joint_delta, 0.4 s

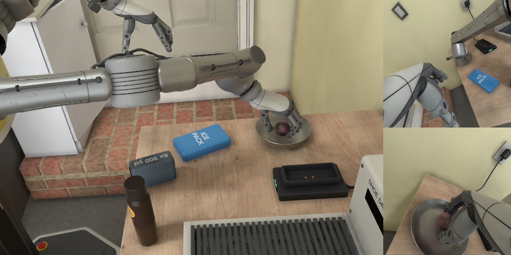R joints 88 22 -98 41 -117 54 -93, 865 -91 34, 17 3 -98, 86 -50 13, 47, tips 14 20 134, 26 84 135, 7 83 135, -11 77 131. L joints 96 53 -65 118 -107 93 -94, 519 59 271, 0 0 -100, -100 0 0, 104, tips 9 10 133, 25 -112 135, 6 -113 135, -11 -113 131. Torso joints 755. Camera 518 -910 728, 8 79 -61, 98 -17 -9

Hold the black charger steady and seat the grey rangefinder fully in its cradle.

R562563498621507578596512t499494500i500504500m500505500r500511500 L500500500501500501501500
